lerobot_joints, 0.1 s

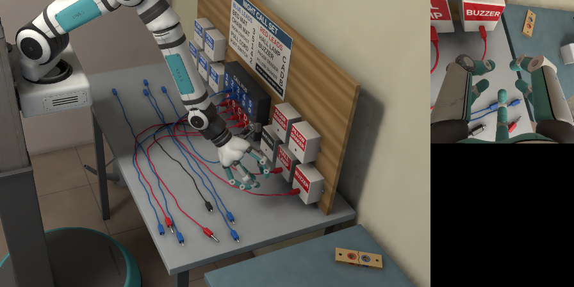R joints 40 47 110 5 -22 107, 561 -429 135, 52 -48 -71, -81 -53 -24, 49, tips 0 -33 147, 32 -10 147, 19 26 147, -19 27 146, -31 -11 147. Torso joints 791. Base. Camera -97 -1507 1201, 35 72 -60, 92 -40 5
{"j1.pos": 39.9, "j2.pos": 47.1, "j3.pos": 109.6, "j4.pos": 4.8, "j5.pos": -21.6, "j6.pos": 107.4, "grip.pos": 31, "thumb_x.pos": 0.0, "thumb_y.pos": -32.5, "thumb_z.pos": 146.5, "index_x.pos": 31.6, "index_y.pos": -10.0, "index_z.pos": 146.5, "middle_x.pos": 19.1, "middle_y.pos": 26.3, "middle_z.pos": 146.7, "ring_x.pos": -19.2, "ring_y.pos": 26.7, "ring_z.pos": 146.4, "little_x.pos": -30.9, "little_y.pos": -10.6, "little_z.pos": 146.5, "t1.pos": 790.9, "forward.pos": 0.0, "left.pos": 0.0, "turn_left.pos": 0.0}

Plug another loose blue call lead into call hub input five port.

{"j1.pos": 37.3, "j2.pos": 46.1, "j3.pos": 111.5, "j4.pos": 26.8, "j5.pos": -22.8, "j6.pos": 95.6, "grip.pos": 31, "thumb_x.pos": 0.0, "thumb_y.pos": -32.6, "thumb_z.pos": 146.5, "index_x.pos": 31.5, "index_y.pos": -9.9, "index_z.pos": 146.6, "middle_x.pos": 19.3, "middle_y.pos": 26.5, "middle_z.pos": 146.8, "ring_x.pos": -19.3, "ring_y.pos": 26.7, "ring_z.pos": 146.3, "little_x.pos": -31.2, "little_y.pos": -10.6, "little_z.pos": 146.6, "t1.pos": 790.9, "forward.pos": 0.2, "left.pos": -0.1, "turn_left.pos": 0.0}
